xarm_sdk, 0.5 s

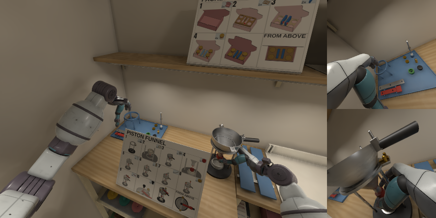R 647 -269 90, 16 86 -48, 98 -19 -1, 39, tips 22 28 153, 29 87 154, 5 88 154. L 780 331 227, 0 6 -100, -100 3 1, 119, tips 22 30 142, 30 -146 143, 5 -146 144. Base. Camera 139 9 696, 85 9 -52, 10 -99 0
right.set_servo_cartesian([647.5, -268.5, 90.0, -178.8, -61.5, 78.2])
right.set_gripper_position(279)
right.move_thumb(21.8, 28.1, 153.0)
right.move_index(29.4, 87.2, 154.2)
right.move_middle(5.3, 87.8, 154.1)
left.set_servo_cartesian([779.9, 330.8, 227.3, 179.6, 3.7, -91.7])
left.set_gripper_position(850)
left.move_thumb(21.6, 30.4, 141.8)
left.move_index(29.8, -146.1, 143.0)
left.move_middle(5.3, -146.1, 144.4)
base.move(0.0, 0.0, 0.0)

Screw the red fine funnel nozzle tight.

right.set_servo_cartesian([644.6, -264.7, 91.3, -180.1, -62.0, 51.9])
right.set_gripper_position(280)
right.move_thumb(21.8, 27.5, 153.0)
right.move_index(30.0, 87.5, 154.0)
right.move_middle(5.3, 87.1, 154.1)
left.set_servo_cartesian([779.6, 331.1, 227.5, 179.6, 3.8, -91.7])
left.move_thumb(21.0, 30.1, 141.5)
left.move_index(29.8, -145.9, 143.1)
left.move_middle(5.3, -146.0, 144.4)
base.move(-0.1, -0.1, 0.0)
